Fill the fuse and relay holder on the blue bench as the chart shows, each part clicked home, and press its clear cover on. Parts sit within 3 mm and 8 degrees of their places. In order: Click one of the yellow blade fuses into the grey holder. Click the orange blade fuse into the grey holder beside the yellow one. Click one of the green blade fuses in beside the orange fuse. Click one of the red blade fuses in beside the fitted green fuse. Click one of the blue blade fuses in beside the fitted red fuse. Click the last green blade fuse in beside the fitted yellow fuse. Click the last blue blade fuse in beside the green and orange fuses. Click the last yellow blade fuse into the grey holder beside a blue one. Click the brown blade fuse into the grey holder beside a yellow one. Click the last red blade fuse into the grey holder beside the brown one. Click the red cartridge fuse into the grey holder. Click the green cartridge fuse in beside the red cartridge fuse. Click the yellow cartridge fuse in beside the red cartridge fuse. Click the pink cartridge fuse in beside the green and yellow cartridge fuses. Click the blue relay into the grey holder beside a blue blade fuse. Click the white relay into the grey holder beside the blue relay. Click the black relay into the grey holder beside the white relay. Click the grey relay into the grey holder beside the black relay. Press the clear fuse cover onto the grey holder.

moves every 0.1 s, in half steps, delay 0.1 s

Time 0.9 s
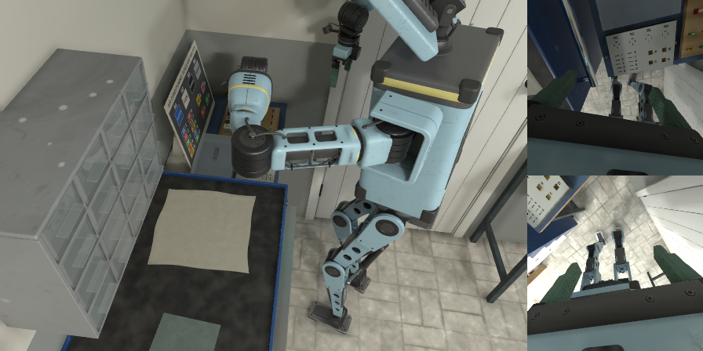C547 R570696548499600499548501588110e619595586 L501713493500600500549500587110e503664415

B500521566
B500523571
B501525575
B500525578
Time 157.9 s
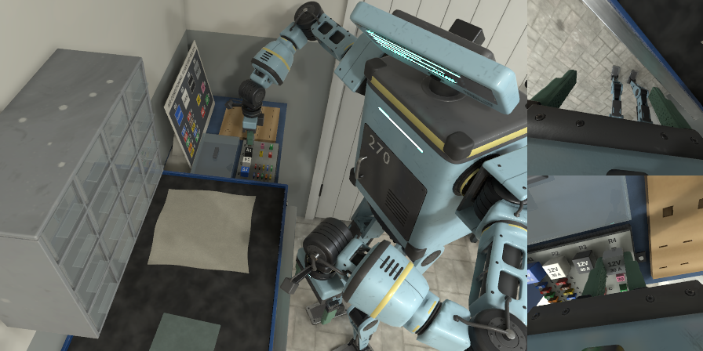C547 R499762540500600500512500599027e548662579 L538713358500600500460500592110e601664313

R500508500
R500510500
R500512500
R500512500
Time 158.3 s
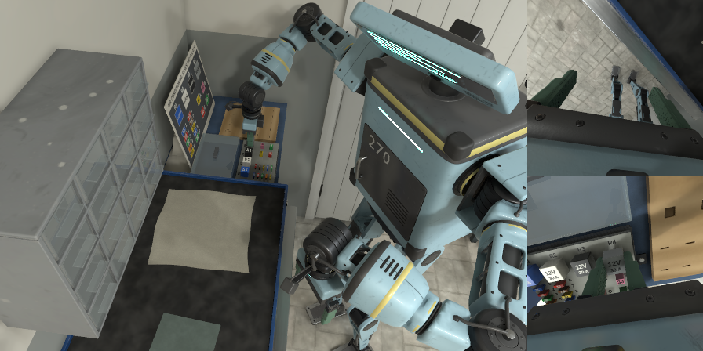C547 R499764540500600500512500599027e548663579 L538713358500600500460500592110e601664313

R500512500
R500516500
R500518500
R500520500
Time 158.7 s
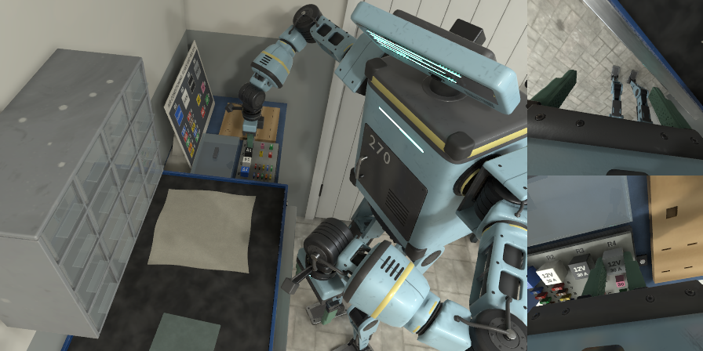C547 R499765540500600500512500599027e547664579 L538713358500600500460500592110e601664313

R500524500
hold
R500516500
R500508500
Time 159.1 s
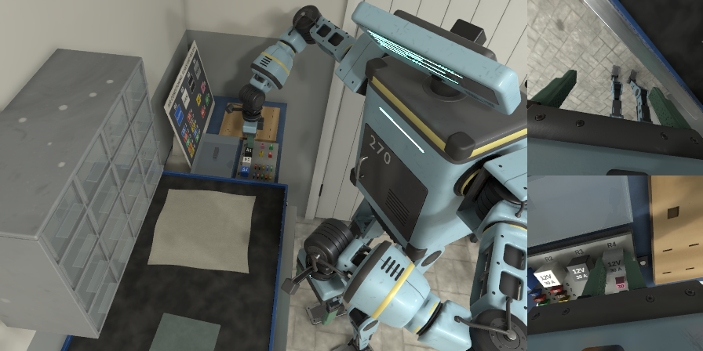C547 R499766540500600500512500599027e547664578 L538713358500600500460500592110e601664313

R500498500
hold
hold
hold
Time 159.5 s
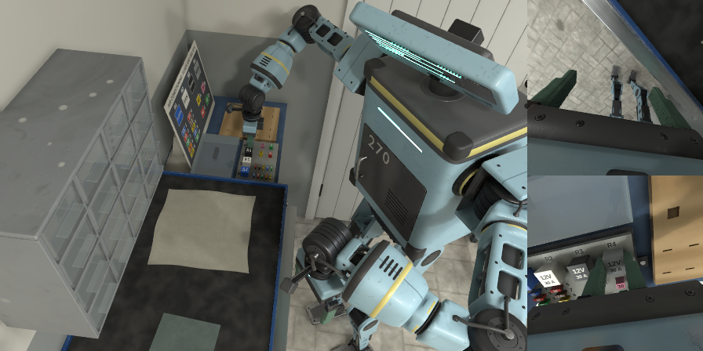C547 R499766540500600500512500599027e547664579 L538713358500600500460500592110e601664313

hold
R500496500500500500510
hold
R500498500
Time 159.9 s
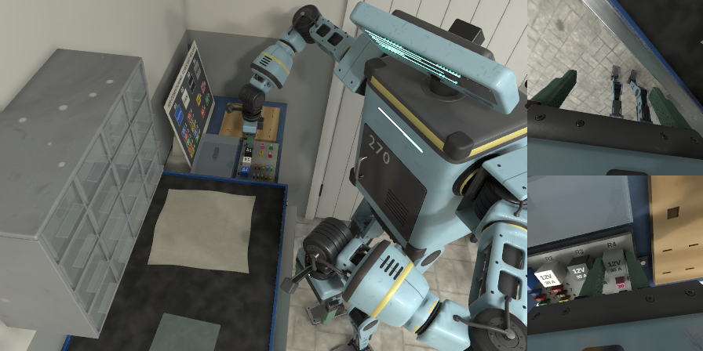C547 R499765540500600500512500599037e547664579 L538713358500600500460500592110e601664313

hold
R500498500
R500480500
R496462498500500500537
R471458487
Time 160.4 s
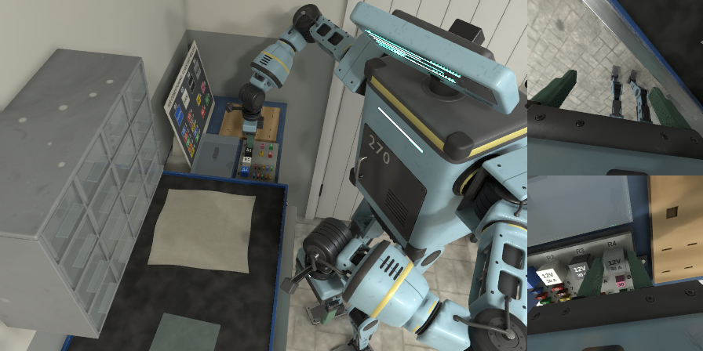C547 R499763540500600500512500599037e548662579 L538713358500600500460500592110e601664313

R445462473
R420476460
R404490453
R404500453
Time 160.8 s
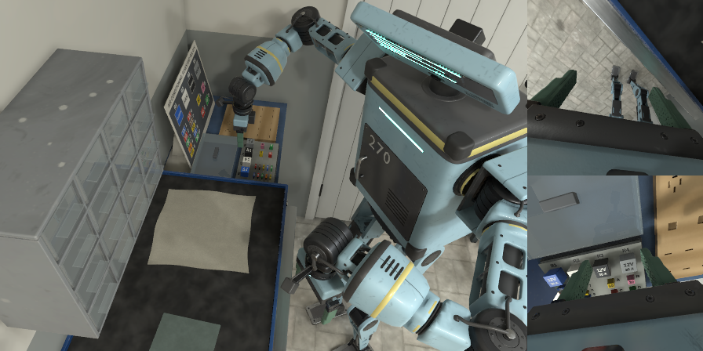C547 R489756535500600500512500599074e544667577 L538713358500600500460500592110e601664313

R412506456e443558449
R436512469
R459512480
R482510491
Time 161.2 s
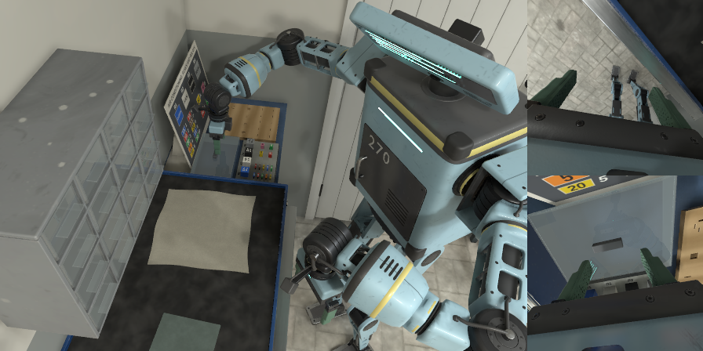C547 R470757526501600499512500599074e531681565 L537713358500600500460500592110e601665313

R494506496
hold
hold
hold
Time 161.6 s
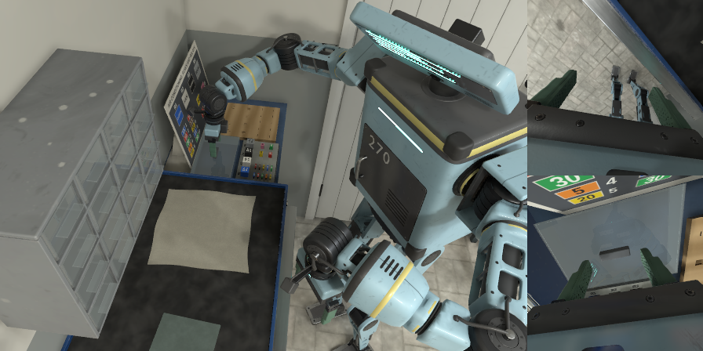C547 R468758525500600500512500599074e531682565 L538713358500600500460500592110e601664313

R500514500
R502528500502500500490
R502530498
R500522498
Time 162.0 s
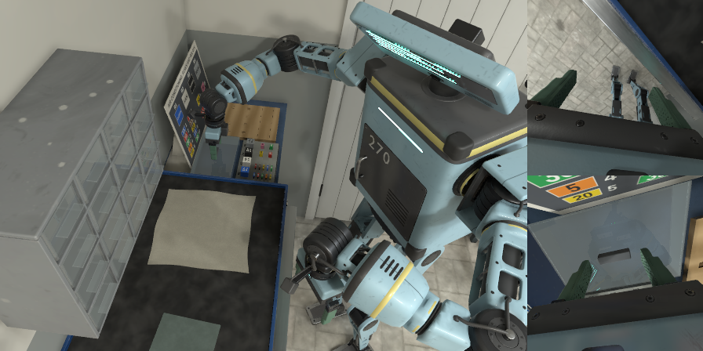C547 R469763525500600500512499599074e530684564 L538713358500600500460500592110e601665313

R500514500
R500508500
hold
hold
